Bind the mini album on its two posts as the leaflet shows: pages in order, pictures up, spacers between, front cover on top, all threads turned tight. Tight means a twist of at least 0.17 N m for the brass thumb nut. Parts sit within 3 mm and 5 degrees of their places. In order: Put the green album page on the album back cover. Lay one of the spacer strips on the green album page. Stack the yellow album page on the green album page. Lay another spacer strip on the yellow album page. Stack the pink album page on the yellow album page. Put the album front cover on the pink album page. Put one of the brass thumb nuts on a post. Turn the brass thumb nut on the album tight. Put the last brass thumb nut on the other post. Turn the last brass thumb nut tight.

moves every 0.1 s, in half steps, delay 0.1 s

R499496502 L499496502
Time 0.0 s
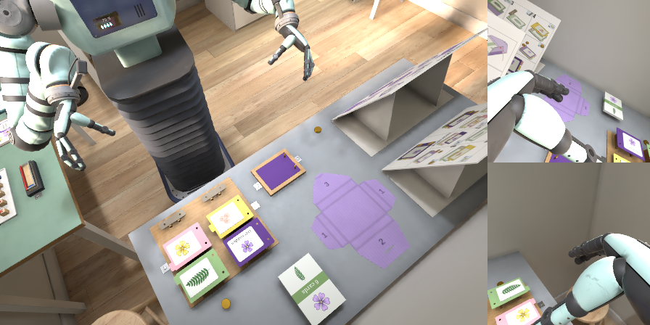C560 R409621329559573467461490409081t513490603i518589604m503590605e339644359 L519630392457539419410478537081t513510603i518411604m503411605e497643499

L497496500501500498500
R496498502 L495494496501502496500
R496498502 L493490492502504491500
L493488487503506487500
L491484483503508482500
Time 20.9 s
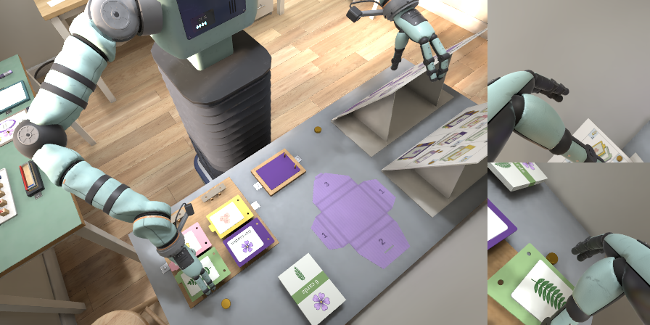C560 R456684275503600497559496419081t513484600i517594601m504595602e384610330 L579608359519590461460543581081t513510603i518411604m503411605e587613456

hold
R504514504499502501500
R508532506
R506536506500502500500
R504532504
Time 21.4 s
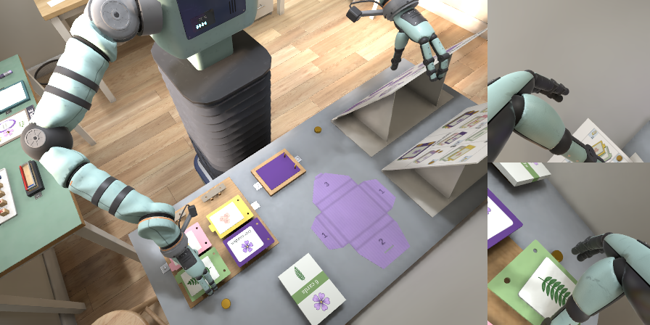C560 R457689275502600497558496419081t513484600i517595601m504595602e386613331 L579608359519590461460543581081t513510603i518411604m503411605e587613456

R504526504
R500522503
R497512503
hold
hold
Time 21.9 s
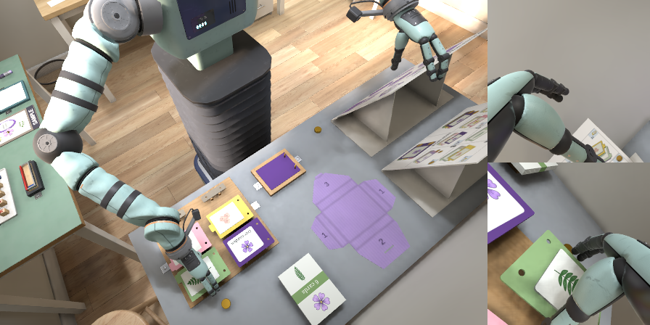C560 R458695276502600497557496418081t513484600i517595601m504595602e388618332 L579608359519590461460543581081t513510603i518411604m503411605e587613456

Rt500503502i500498502m500497502
Rt500505503i500496503m500495503
R501498501t500506503i500494503m500495503
Rt500507502i500492503m500494501
Rt500506502i500494502m500494500
Rt501500500i500501500m500495500
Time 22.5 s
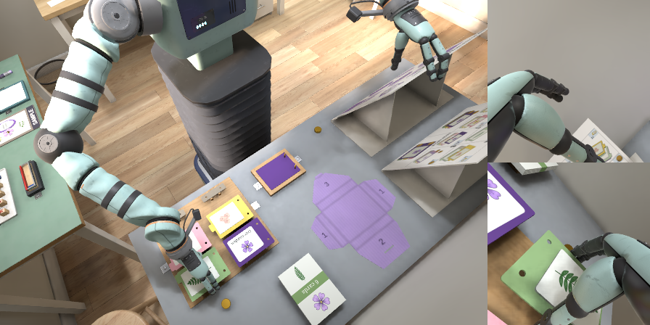C560 R458695276502600497557496418081t513489603i517590604m504590605e388618332 L579608359519590461460543581081t513510603i518411604m503411605e587613456

Rt500498499m500495500
Rt500501500i501500500m500499500
hold
Rt499503501
Rt500506502i500496501m500496500
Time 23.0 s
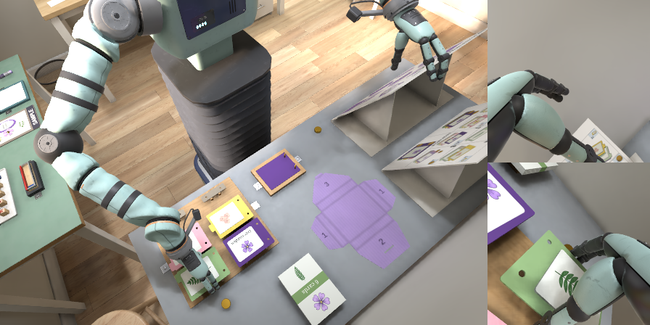C560 R458695276502600497557496418081t513489603i518589604m504586605e388618332 L579608359519590461460543581081t513510603i518411604m503411605e587613456

hold
hold
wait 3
R499496501
hold
hold
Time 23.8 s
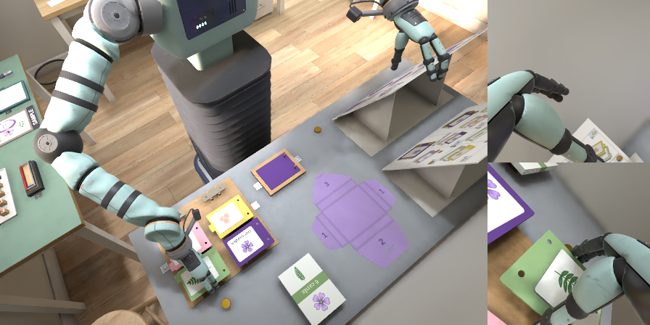C560 R458695276502600497557496418081t513490603i518588604m504585605e388618332 L579608359519590461460543581081t513510603i518411604m503411605e587613456

R500488503
R500480503
R503472509
R508470517
R519472534
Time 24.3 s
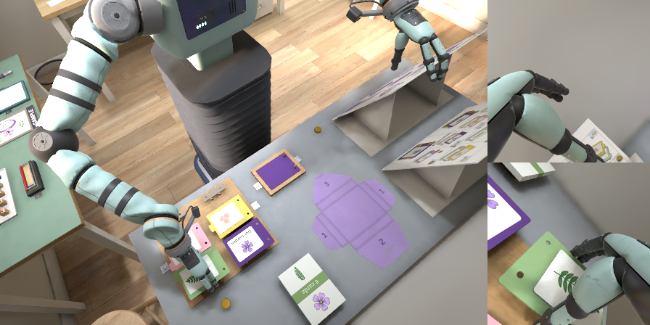C560 R458691277502600497557496418081t513490603i518588604m504585605e387616331 L579608359519590461460543581081t513510603i518411604m503411605e587613456

R531478550
R544488569
R550496582
R556498588e520534506
R560500592e528538506
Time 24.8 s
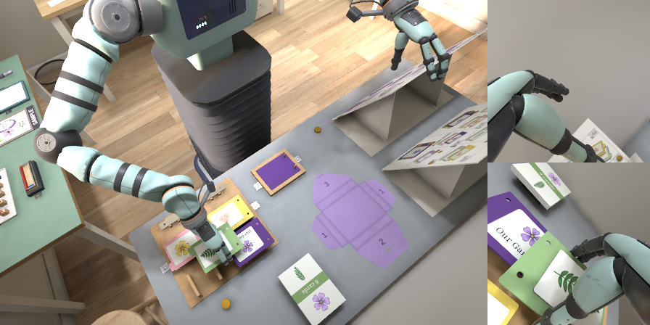C560 R469688294502600497557496418081t513490603i518588604m504585605e386619333 L579608359519590461460543581081t513510603i518411604m503411605e587613456

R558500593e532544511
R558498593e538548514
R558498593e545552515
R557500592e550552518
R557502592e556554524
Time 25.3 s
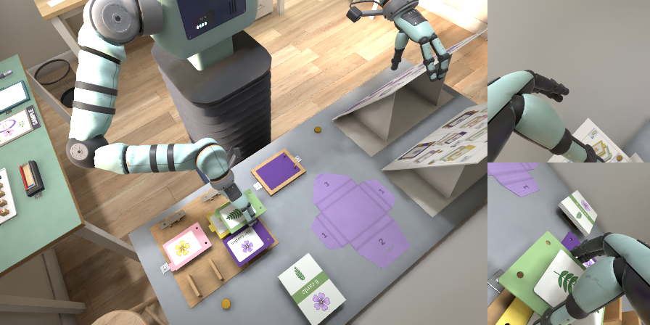C560 R485689319502600497557496418081t513490603i518588604m504585605e395632337 L579608359519590461460543581081t513510603i518411604m503411605e587613456

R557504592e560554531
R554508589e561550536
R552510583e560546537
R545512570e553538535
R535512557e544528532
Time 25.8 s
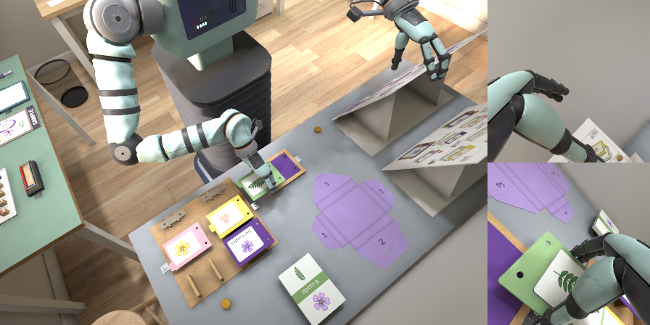C560 R500691343502600497557496418081t513491604i518587604m504584605e411646346 L579608359519590461460543581081t513510603i518411604m503411605e588613456

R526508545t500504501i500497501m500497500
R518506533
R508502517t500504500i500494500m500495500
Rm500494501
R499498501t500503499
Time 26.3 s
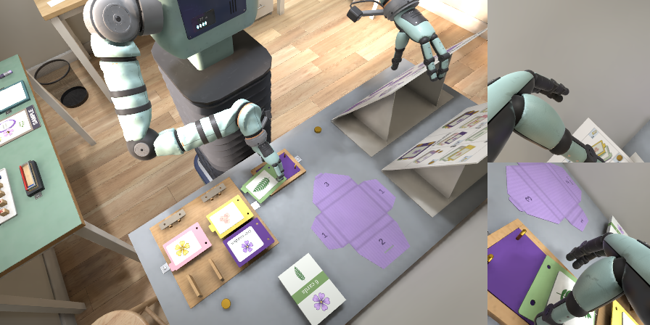C560 R506693352502600497557496418070t513497605i518581606m504579605e419651352 L579608359519590461460543581081t513510603i518411604m503411605e587613456

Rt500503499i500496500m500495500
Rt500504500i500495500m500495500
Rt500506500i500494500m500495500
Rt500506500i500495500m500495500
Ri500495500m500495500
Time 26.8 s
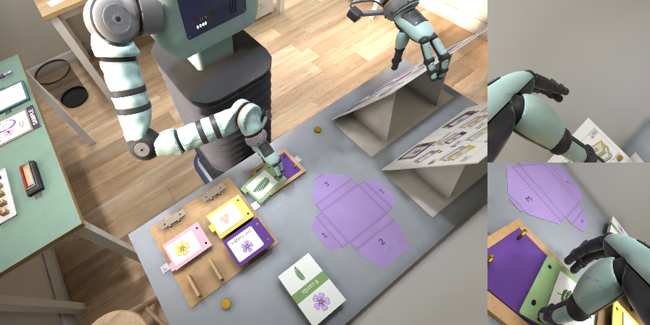C560 R506694352502600497557496418057t513503604i518574605m504571605e419651352 L579608359519590461460543581081t513510603i518411604m503411605e587613456

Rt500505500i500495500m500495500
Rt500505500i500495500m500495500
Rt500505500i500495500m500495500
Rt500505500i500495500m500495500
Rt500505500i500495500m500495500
